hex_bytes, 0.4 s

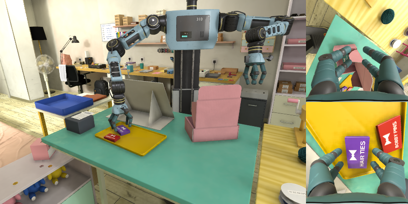R -189 455 949, 0 100 0, -82 0 -58, 68, tips 19 -42 131, 19 43 131, -19 43 131, -19 -43 131. L 484 213 894, -1 97 -25, 8 -25 -97, 26, tips 18 21 131, 19 -21 131, -19 -21 131, -19 21 131. Base. Camera 493, -1 32 95, 100 3 0

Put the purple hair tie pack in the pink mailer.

80380A8508008008007638008158008007E28008007E280080081E800800800800800800800C60800800800800800800800800800800800800800800800
